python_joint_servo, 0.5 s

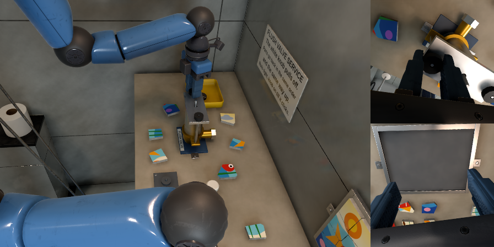R joints 24 -11 125 0 -114 -24, 327 -324 198, 0 0 -100, 0 100 0, 94. L joints -1 14 91 0 -104 -167, 519 209 166, 0 0 -100, 22 -98 0, 27. Torso joints 827. Base. Camera 253 -473 722, 25 68 -69, 96 -29 6
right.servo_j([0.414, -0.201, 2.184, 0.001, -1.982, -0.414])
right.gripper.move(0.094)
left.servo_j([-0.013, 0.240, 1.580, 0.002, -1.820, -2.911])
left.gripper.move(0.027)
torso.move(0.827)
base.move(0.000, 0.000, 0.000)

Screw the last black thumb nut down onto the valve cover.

left.servo_j([-0.013, 0.241, 1.579, 0.002, -1.821, -2.829])
left.gripper.move(0.042)
